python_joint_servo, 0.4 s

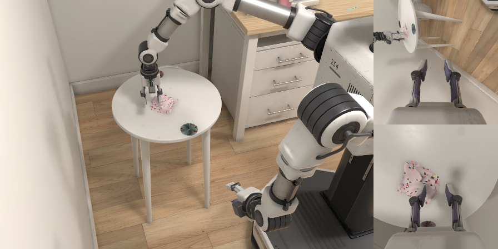R joints 114 29 75 -18 -38 84, 594 -484 657, 0 1 -100, 99 -11 0, 45. L joints 123 3 117 88 -50 -78, 484 91 737, 7 -78 -62, -14 61 -78, 40. Torso joints 490. Camera 813 688 1662, -21 -69 -70, -96 29 0
right.servo_j([1.986, 0.505, 1.305, -0.316, -0.659, 1.466])
right.gripper.move(0.045)
left.servo_j([2.151, 0.048, 2.047, 1.540, -0.870, -1.356])
left.gripper.move(0.040)
torso.move(0.490)

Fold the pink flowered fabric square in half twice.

right.servo_j([2.002, 0.506, 1.284, -0.315, -0.695, 1.461])
right.gripper.move(0.060)
